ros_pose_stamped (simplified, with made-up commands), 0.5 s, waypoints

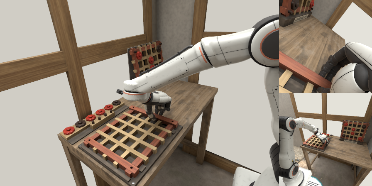R 572 -143 49, 0 -19 -98, -11 -97 19, 20, tips 20 45 176, 33 86 178, 9 86 178, -14 61 79, -31 59 72. Base. Camera 250 480 524, 50 -75 -44, -84 -53 -6
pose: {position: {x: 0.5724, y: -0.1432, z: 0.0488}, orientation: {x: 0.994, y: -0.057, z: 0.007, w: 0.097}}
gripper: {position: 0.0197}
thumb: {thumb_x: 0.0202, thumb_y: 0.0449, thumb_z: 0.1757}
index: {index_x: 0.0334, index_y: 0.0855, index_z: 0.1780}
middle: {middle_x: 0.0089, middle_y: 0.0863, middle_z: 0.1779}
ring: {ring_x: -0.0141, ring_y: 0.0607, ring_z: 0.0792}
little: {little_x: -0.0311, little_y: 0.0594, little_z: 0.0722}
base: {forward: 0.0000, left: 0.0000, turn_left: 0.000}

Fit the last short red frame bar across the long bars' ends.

pose: {position: {x: 0.5722, y: -0.1404, z: 0.0465}, orientation: {x: 0.997, y: -0.057, z: 0.009, w: 0.057}}
gripper: {position: 0.0049}
thumb: {thumb_x: 0.0244, thumb_y: 0.0747, thumb_z: 0.1647}
index: {index_x: 0.0313, index_y: 0.0699, index_z: 0.1717}
middle: {middle_x: 0.0075, middle_y: 0.0709, middle_z: 0.1705}
ring: {ring_x: -0.0146, ring_y: 0.0605, ring_z: 0.0792}
little: {little_x: -0.0304, little_y: 0.0588, little_z: 0.0727}
